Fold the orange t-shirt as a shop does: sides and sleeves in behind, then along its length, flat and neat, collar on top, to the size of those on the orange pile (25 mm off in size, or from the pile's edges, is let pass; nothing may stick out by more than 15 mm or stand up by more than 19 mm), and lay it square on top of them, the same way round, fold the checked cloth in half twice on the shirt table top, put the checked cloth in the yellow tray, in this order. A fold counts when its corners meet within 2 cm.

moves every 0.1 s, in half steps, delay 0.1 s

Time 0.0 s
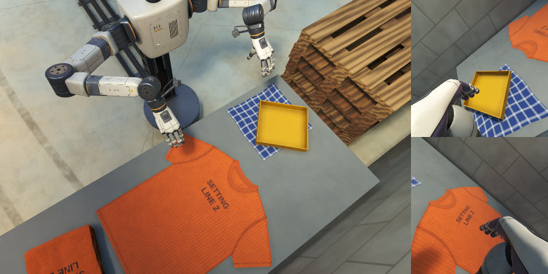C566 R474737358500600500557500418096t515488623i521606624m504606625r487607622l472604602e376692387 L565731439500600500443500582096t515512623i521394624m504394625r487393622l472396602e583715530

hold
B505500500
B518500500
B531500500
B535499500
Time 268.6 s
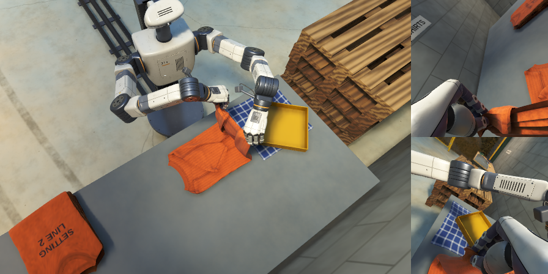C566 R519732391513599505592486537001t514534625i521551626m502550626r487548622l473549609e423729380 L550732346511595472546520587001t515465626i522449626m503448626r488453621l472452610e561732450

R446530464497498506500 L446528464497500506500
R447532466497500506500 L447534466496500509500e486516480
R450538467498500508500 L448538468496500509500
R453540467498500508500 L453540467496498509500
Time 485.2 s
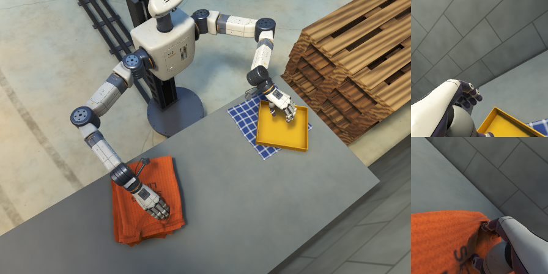C566 R455783293517597486574478437060t516536622i521606624m504616623r487615619l471606601e375748375 L593753385532591473430542558060t515491624i521416625m504416625r488415622l472413609e580731494

hold
hold
Ri500502499
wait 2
R502500499501498502500i500502499
R502498499503498505500
R502496496506500506500
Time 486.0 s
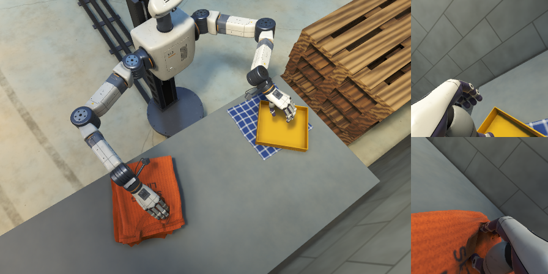C566 R455783293516598486575479437058t516536622i521602625m504616623r487615619l471606601e375748375 L593753385532591473430542558060t515491624i521416625m504416625r488415622l472413609e580731494

R502494496507500508500i501503499
R503492498508500509500i501503499
R505490497510500513500
R505490497510500513500
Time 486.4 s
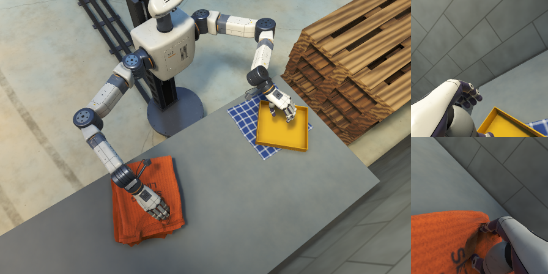C566 R455782292510599491576487436058t516535622i522602626m504616623r487615619l471606601e379747373 L593753385532591473430542558060t515491624i521416625m504416625r488415622l472413609e580731494

R504492495509500511500
R506494494507500508500
R509496492506500506500
R511496491503500505500
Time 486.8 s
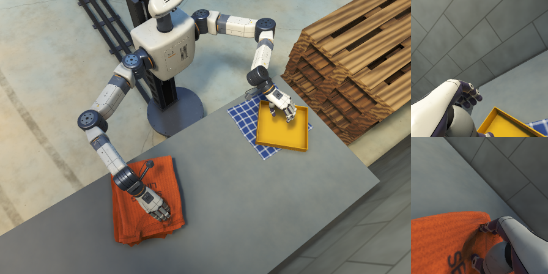C566 R456780291504600497577496436058t516535622i522602626m504616623r487615619l471606601e385746370 L593753385532591473430542558060t515491624i521416625m504416625r488415622l472413609e580731494

R511496491502500503500
R511498491502500503500
R511498491502500503500
R511498491503500505500
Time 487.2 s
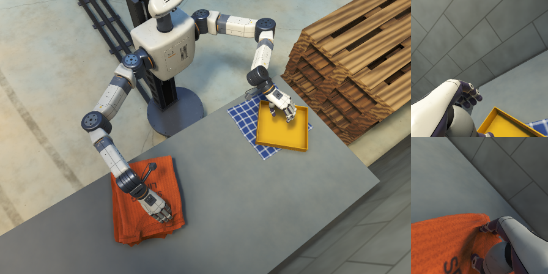C566 R459780290501600499577499436058t516535622i522602626m504616623r487615619l471606601e389746368 L593753385532591473430542558060t515491624i521416625m504416625r488415622l472413609e580731494

R509498492
R509498492502500503500
R508498493502500503500
R506498494
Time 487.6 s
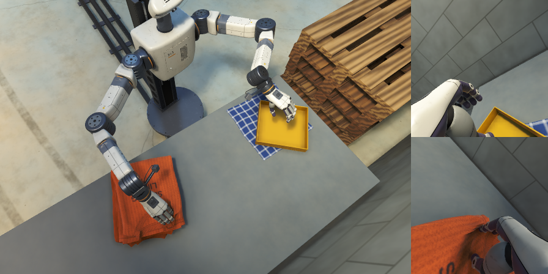C566 R460779288498600501577502436058t516535622i522602626m504616623r487615619l471606601e394745367 L593753385532591473430542558060t515491624i521416625m504416625r488415622l472413609e580731494

hold
R500500500
hold
hold
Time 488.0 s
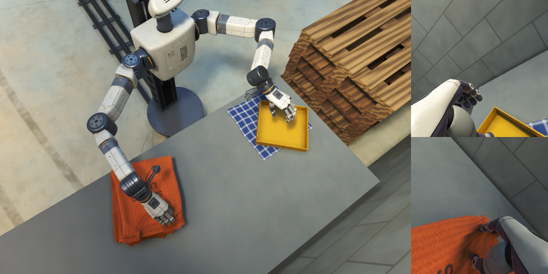C566 R461779288497600502577503436058t516535622i522602625m504616623r487615619l471606601e396745366 L593753385532591473430542558060t515491624i521416625m504416625r488415622l472413609e580731494

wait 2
R498490501499500498500
R497476502498500497500
R491462505497502495500
R483454507494502494500
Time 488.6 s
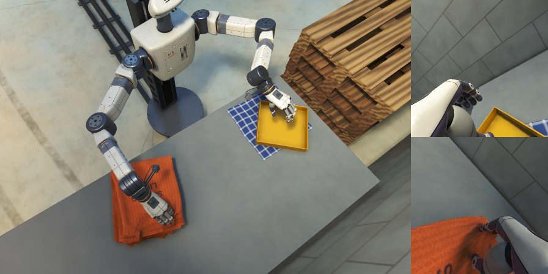C566 R460777288499600501577502436058t516535622i522602625m504616623r487615619l471606601e395744366 L593753385532591473430542558060t515491624i521416625m504416625r488415622l472413609e580731494

R462452511494504494500
R444454515494506494500
R430466518497506495500
R423476520497506495500
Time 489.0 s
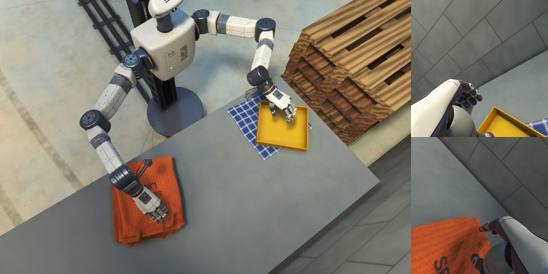C566 R454768290503600497575496434059t516535622i522603625m504616623r487615619l471606601e387743369 L594753385532591473430542558060t515491624i521416625m504416625r488415622l472413609e580731494

R423484520498506497500
R422486521498508497500
R422484521498508497500
R421484519498508497500
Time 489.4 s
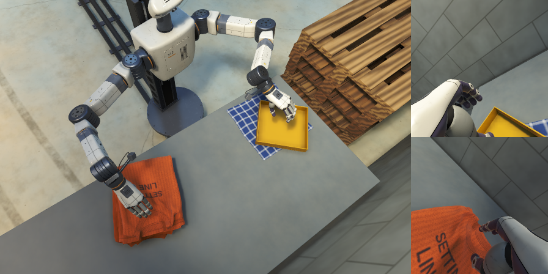C566 R438764294505600495571492430059t516535622i522603625m504616623r487615619l471606601e374744376 L593753385532591473430542558060t515491624i521416625m504416625r488415622l472413609e580731494

R421484519498506497500
R421484519497506499500i500502499
R419484520497506499500
R422484521498508497500
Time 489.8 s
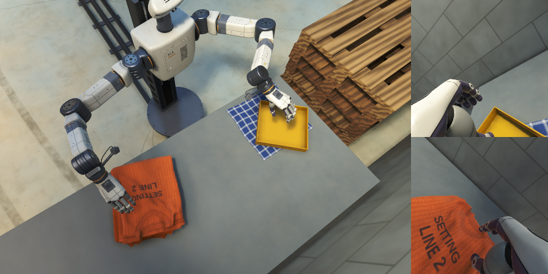C566 R422760298507599492568489427059t516535622i522602625m504616623r487615619l471606601e363744384 L593753385532591473430542558060t515491624i521416625m504416625r488415622l472413609e580731494

R431486517498506497500i500503499
R444488515499504498500i500503499
R458492511499504498500
R470494508
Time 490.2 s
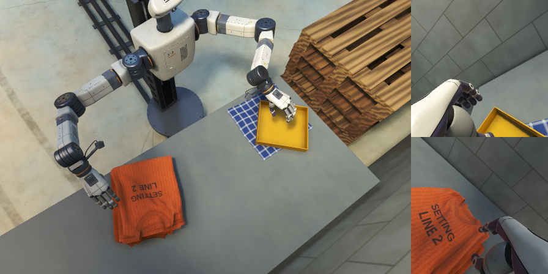C566 R408757301508599490564487425058t516535622i521601626m504616623r487615619l471606601e356744391 L593753385532591473430542558060t515491624i521416625m504416625r488415622l472413609e580731494

R483498503
hold
hold
R502500499
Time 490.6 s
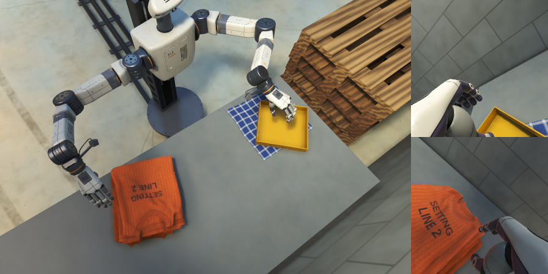C566 R404756302509599490563486424058t516535622i521601626m504616623r487615619l471606601e354744393 L593753385532591473430542558060t515491624i521416625m504416625r488415622l472413609e580731494

hold
hold
Ri500503499
Rt512505500i500506498m500503500r500501499
Rt536520493i502523489m500509497r499506497l499502499
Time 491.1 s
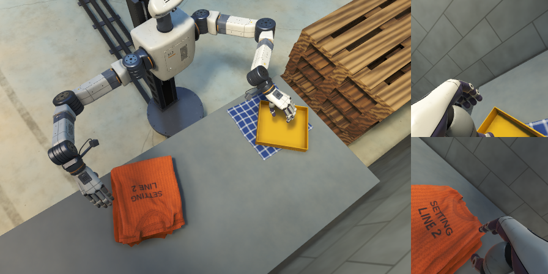C566 R404756302509599490563486424058t516535622i521602626m504616623r487615619l471606601e354744393 L593753385532591473430542558060t515491624i521416625m504416625r488415622l472413609e580731494

Rt547537479i504537477m501524490r498515492l496506496
Rt537550464i505534475m501527486r497519488l493512490
Rt507553457m501526483r496522483l491513487
Rt493536469i502508492r497516487l493510489
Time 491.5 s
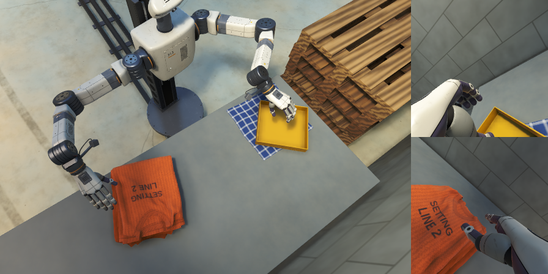C566 R404756302509599490563486424048t568576597i525637605m504642612r485631610l466613596e354744393 L593753385532591473430542558060t515491624i521416625m504416625r488415622l472413609e580731494

Rt490517486i501504495m500508492r498510491l496506493
Rt493504498l498504495
Rt496501500i500503496
R511502498t497501499
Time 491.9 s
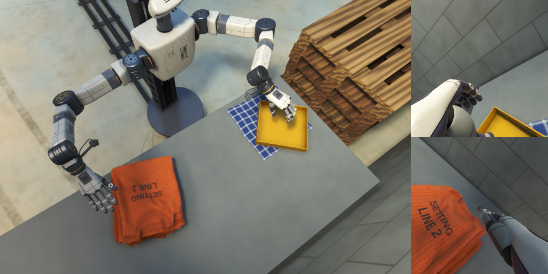C566 R404756302509599490563486424028t557603575i526640602m505653602r482644598l461619590e354744393 L593753385532591473430542558060t515491624i521416625m504416625r488415622l472413609e580731494

R522506498497502499500
R539510495496504498500
R550512494495504496500t500501500
R565514492495504496500
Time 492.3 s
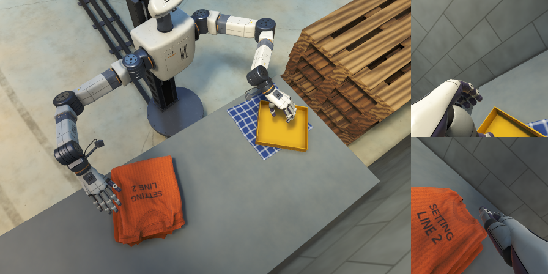C566 R409758301510599488562484423028t555604574i526640601m504654602r482645598l461619590e355744393 L593753385532591473430542558060t515491624i521416625m504416625r488415622l472413609e580731494

R576518490492504495500
R583520488492504495500
R582520489492504495500t501500500
R582520489492506495500
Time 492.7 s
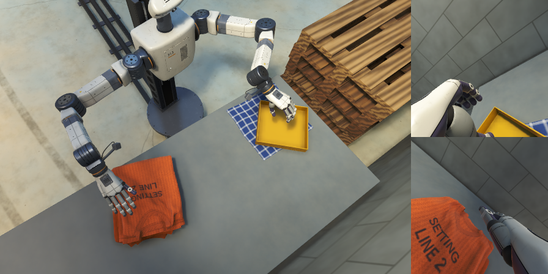C566 R425761299512598483559479422027t555604574i526640601m504654602r482645598l461619590e358744390 L593753385532591473430542558060t515491624i521416625m504416625r488415622l472413609e580731493

R583520491492506495500
R582522489492506495500t497501500
R579524488491504493500
R576532487491504493500
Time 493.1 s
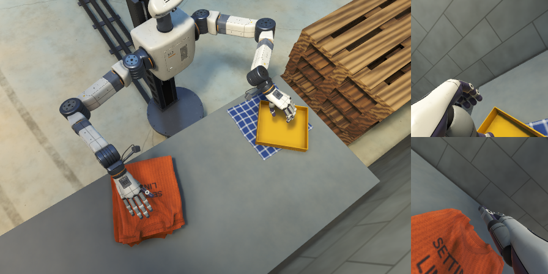C566 R441765297515596478555473421027t556604574i526640601m504654602r482645598l461619590e363745384 L593753385532591473430542558060t515491624i521416625m504416625r488415622l472413609e580731493

R573538487490504492500t501500500e530502476 Le499500498
R568544485489506493500
R563548484487506494500
R552550486490504494500t501499500
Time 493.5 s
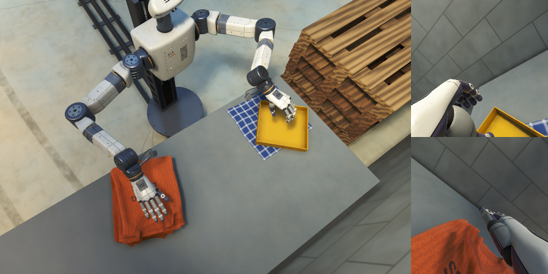C566 R456773294519594470550465421027t556604574i526640601m504654602r482645598l461619590e370746379 L593753385532591473430542558060t515491624i521416625m504416625r488415622l472413609e580731493

R540546486491502493500l499503497
R526536489492502495500t500500501
R519526493494502497500
R510514497l500502497
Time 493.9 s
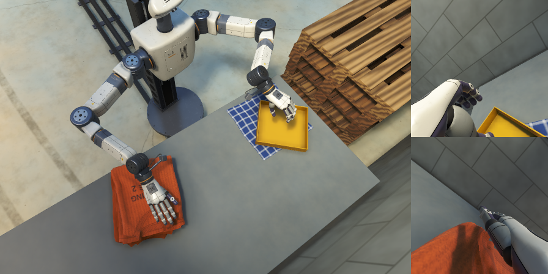C566 R464782291521591465548459422028t556604574i526640601m504654602r482645598l460621587e374748376 L593753385532591473430542558060t515491624i521416625m504416625r488415622l472413609e580731493

Rl500502497
R500500500
Rl499503496
hold
R502500499
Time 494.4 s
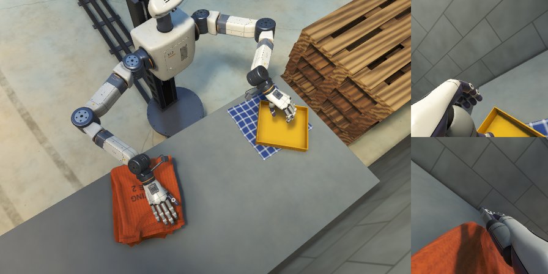C566 R465783291522591464547458423028t556604575i526640601m504654602r482645598l460622587e375749375 L593753385532591473430542558060t515491624i521416625m504416625r488415622l472413609e580731494

R503504498l500501498
R507510496
R511516496
R513518495l499503496
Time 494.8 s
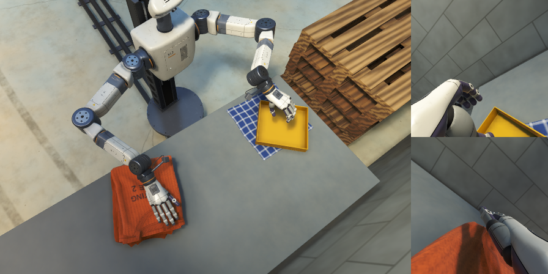C566 R466784290522591464547458423028t556604575i526640601m504654602r482645598l461621587e376749375 L593753385532591473430542558060t515491624i521416625m504416625r488415622l472413609e580731494

R512518493l499503496
R510516494
R509514495502498499500l500501498
R505508497
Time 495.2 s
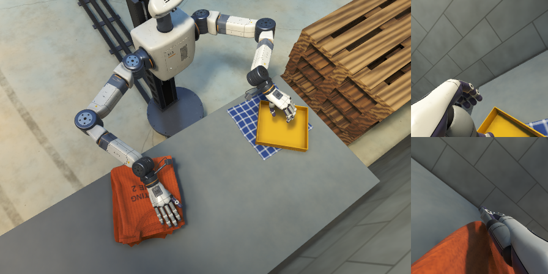C566 R468788289522591464547458423028t556604575i526640601m504654602r482645598l460622586e378750374 L593753385532591473430542558060t515491624i521416625m504416625r488415622l472413609e580731494

hold
R500500500l499503496
Rl499503496
hold
Rl500501498
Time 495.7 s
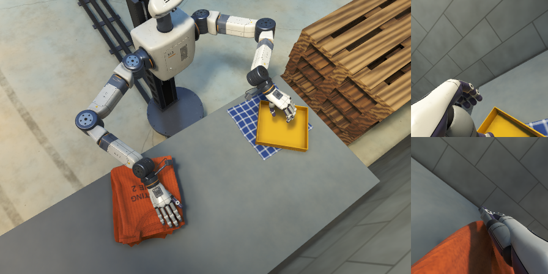C566 R469788289522591465548458423028t556604575i526641601m504654602r482645598l460623586e379751373 L593753385532591473430542558060t515491624i521416625m504416625r488415622l472413609e580731494

R500504500
R500510500
R500512500l499503497
R500512500
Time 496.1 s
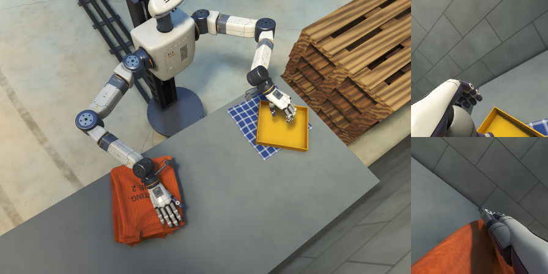C566 R469790289522591464548458423028t556604575i526641601m504654602r482645598l461621587e379751373 L593753385532591473430542558060t515491624i521416625m504416625r488415622l472413609e580731494

R500512500
R500512500l500500499
R500512500l500499501
R500512500498500501500
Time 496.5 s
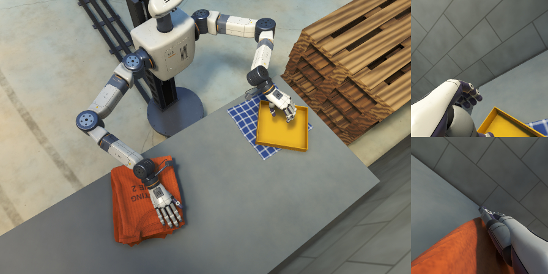C566 R469792289522591465548458423028t556604575i526641601m504654602r482645598l460624584e379752373 L593753385532591473430542558060t515491624i521416625m504416625r488415622l472413609e580731494

R500512500
R500512500
R500512500
R500512500
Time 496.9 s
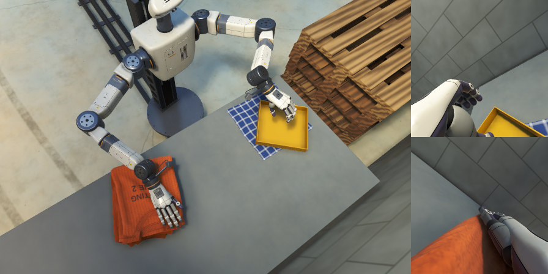C566 R469794289522591464548458423028t556604575i526641601m504654602r482645598l460623585e379752373 L593753385532591473430542558060t515491624i521416625m504416625r488415622l472413609e580731494

R500510500
R500510500500502500500
R500512500
R501512502
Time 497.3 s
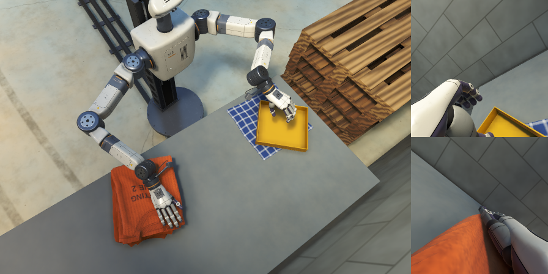C566 R469797288522591464547458423028t556604575i526641601m504654602r482645598l460623585e380753373 L593753385532591473430542558060t515491624i521416625m504416625r488415622l472413609e580731494

R500512500
R500512500
hold
Ri501503496
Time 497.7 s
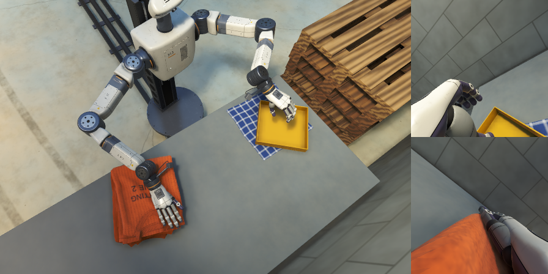C566 R469799289522591464547458423028t556604575i526641600m504654602r482645598l460623585e380754373 L593753385532591473430542558060t515491624i521416625m504416625r488415622l472413609e580731494

Ri501504495
Ri501504494
Rt500500499i501504494
Ri500503495
R500500500i500502497
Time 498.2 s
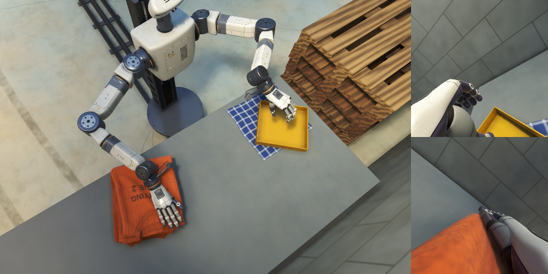C566 R469799289522591464547458423029t555604575i527643598m504654602r482645598l460623585e380754373 L593753385532591473430542558060t515491624i521416625m504416625r488415622l472413609e580731494

R500494500
R500486500
R500474500i500502498
R500466500
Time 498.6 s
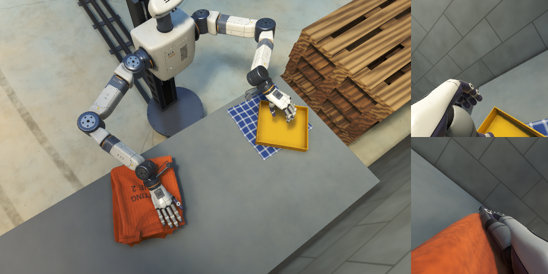C566 R468798289522591464547458423029t555604574i527642599m504654602r482645598l460623585e380754373 L593753385532591473430542558060t515491624i521416625m504416625r488415622l472413609e580731494

R498456501t500500501i500502497
R492450502i500502497e490480503
R484448505
R475452508503500501500i500502498
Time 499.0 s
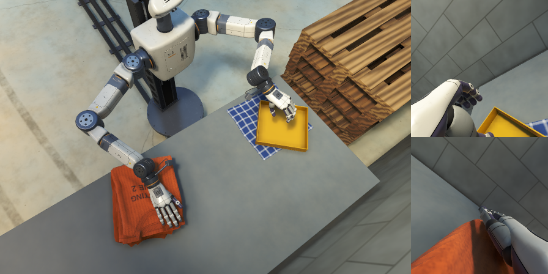C566 R468790289522591464547458423029t556604574i526643598m504654602r482645598l460623585e379751373 L593753385532591473430542558060t515491624i521416625m504416625r488415622l472413609e580731494

R469460511
R462462511503502501500i501502497
R457470514
R455472515503502501500i500500499
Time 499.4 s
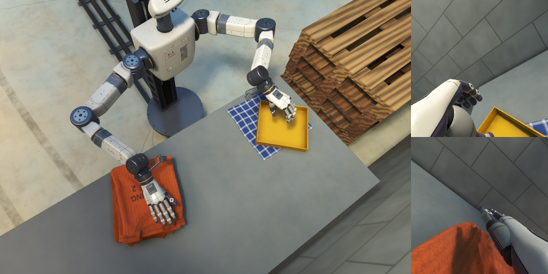C566 R462781291521591465547459422030t556604575i527644596m504654602r482645598l460623585e373748376 L593753385532591473430542558060t515491624i521416625m504416625r488415622l472413609e580731494

R454474516504502502500i500499501
R455474515504502502500
R460478512
R467482510503502501500
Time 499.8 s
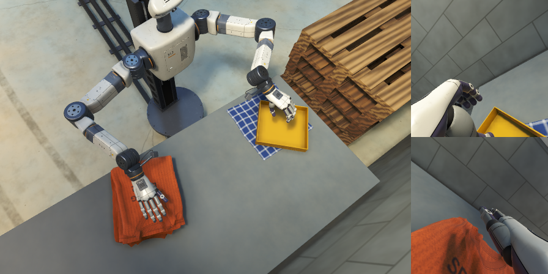C566 R453775294520592466546461420030t556604575i527644596m504654602r482645598l460623585e367746381 L593753385532591473430542558060t515491624i521416625m504416625r488415622l472413609e580731494

R475486508
R482490506
hold
R496498500
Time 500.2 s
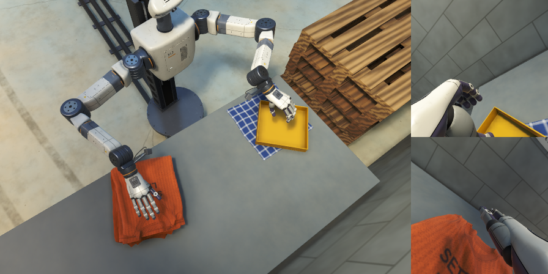C566 R447772296519592467546462420030t556604575i527644597m504654602r482645598l460623585e363746384 L593753385532591473430542558060t515491624i521416625m504416625r488415622l472413609e580731494

hold
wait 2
R506502506500502500500
R513504513
R519506524498504501500
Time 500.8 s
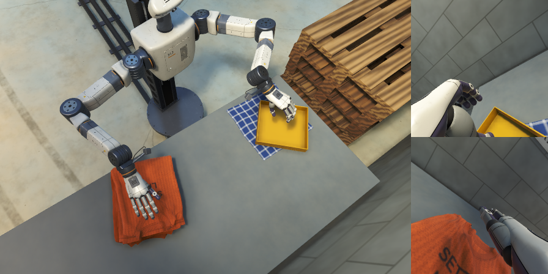C566 R447772296519593467545462419030t556604575i527644597m504654602r482645598l460623585e363746384 L593753385532591473430542558060t515491624i521416625m504416625r488415622l472413609e580731494

R524508532497506499500
R529512541497510499500
R535514547497510499500
R538514549497510499500
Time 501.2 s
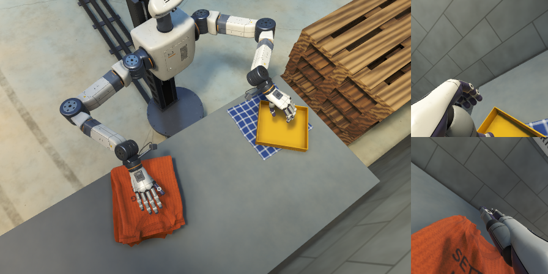C566 R451774302518592465542461418030t556604575i527644597m504654602r482645598l460623585e363746384 L593753385532591473430542558060t515491624i521416625m504416625r488415622l472413609e580731494

R538516549497510499500
R537518550499510498500
R536524549500512500500
R533532543498512501500
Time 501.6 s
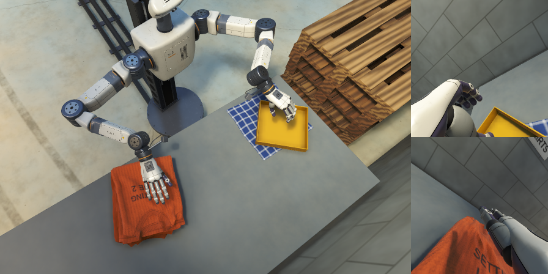C566 R459777312516591462535459416030t556604575i527644597m504654602r482645598l460623585e365747383 L593753385532591473430542558060t515491624i521416625m504416625r488415622l472413609e580731494

R532538539498510501500
R529544537500510500500
R524546532500510500500
R514538520e520504486
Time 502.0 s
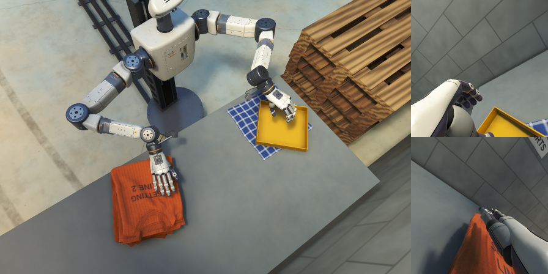C566 R465784320513591460528458414030t556604575i527644597m504654602r482645598l460623585e370749379 L593753385532591473430542558060t515491624i521416625m504416625r488415622l472413609e580731494

R504526507
R500518500
R498520501
R499518498
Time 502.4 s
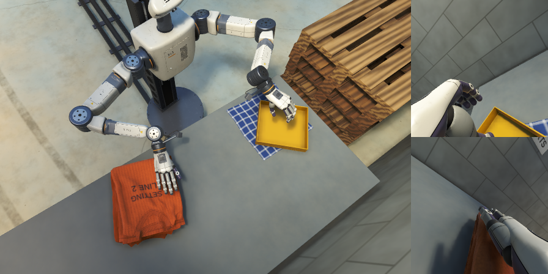C566 R467790323512591459526458413030t556604575i527644597m504654602r482645598l460623585e372749378 L593753385532591473430542558060t515491624i521416625m504416625r488415622l472413609e580731494

R499518498
R500518500
R500518500
R500512500
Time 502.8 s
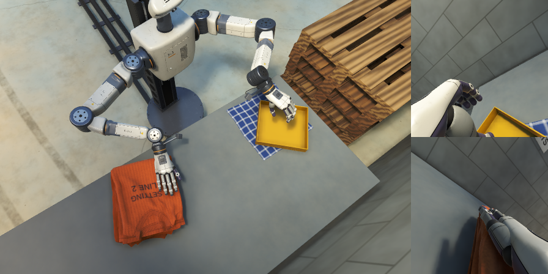C566 R466794323512591459526458413030t556604575i527644597m504654602r482645598l460623585e372750377 L593753385532591473430542558060t515491624i521416625m504416625r488415622l472413609e580731494

hold
hold
hold
R498502501
R497506499
